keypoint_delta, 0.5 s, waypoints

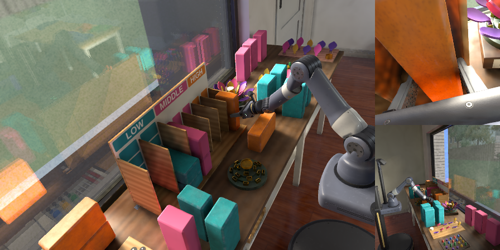R 125 962 1347, -75 43 50, 55 0 83, 58. Base. Camera 1094, -9 60 80, 99 16 0

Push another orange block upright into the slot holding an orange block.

R499500499483499476519500527 B500501500
